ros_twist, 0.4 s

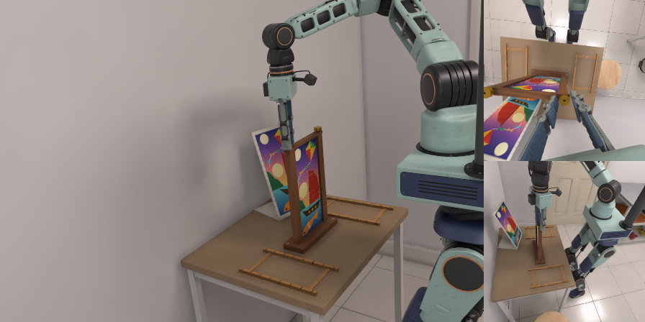R 427 93 340, 0 0 -100, -36 93 0, 31. Base. Camera -257 1105 703, 61 -72 -32, -78 -61 -12

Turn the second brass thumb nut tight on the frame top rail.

twist: {linear: {x: 0.001, y: 0.001, z: 0.001}, angular: {x: 0.00, y: 0.00, z: -0.05}}
gripper: {position: 0.000}
cmd_vel: {linear: {x: 0.000, y: 0.000}, angular: {z: 0.000}}
